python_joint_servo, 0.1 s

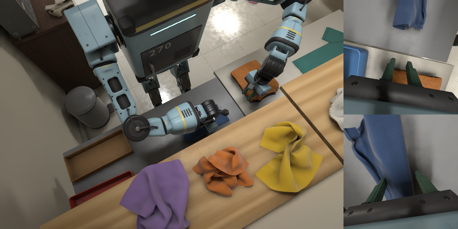R joints 72 9 -97 88 60 -79 -5, 363 21 28, 0 0 -100, 100 -1 0, 72. L joints 70 67 -85 120 76 -64 -38, 343 263 107, -1 -26 -97, -100 1 1, 28. Torso joints 498. Base. Camera 610 -234 1045, -35 13 -93, 47 88 -6
right.servo_j([1.263, 0.151, -1.694, 1.540, 1.050, -1.378, -0.087])
right.gripper.move(0.072)
left.servo_j([1.214, 1.161, -1.475, 2.091, 1.329, -1.109, -0.666])
left.gripper.move(0.028)
torso.move(0.498)
base.move(0.000, 0.000, 0.000)

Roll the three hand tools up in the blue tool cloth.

right.servo_j([1.253, 0.147, -1.698, 1.526, 1.042, -1.368, -0.093])
